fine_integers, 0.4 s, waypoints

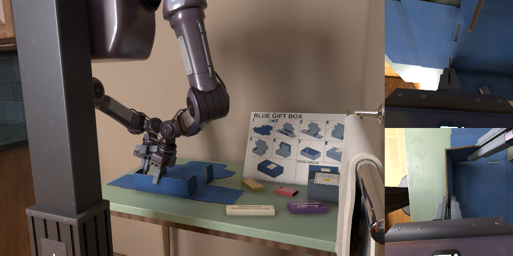R 314 3 839, 0 34 -94, 100 0 0, 8. L 378 104 828, -51 0 -86, 0 -100 0, 2. Base. Camera -649 -576 1226, 90 40 -17, 40 -92 -3
31371,337,83867,-20286,-20319,-3568,794,37795,10416,82794,-30301,59,8281,213,0,0,0

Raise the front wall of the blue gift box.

31459,334,83805,-20276,-20320,-3553,0,37337,10405,82075,-30312,0,8157,26,12,-1,-1
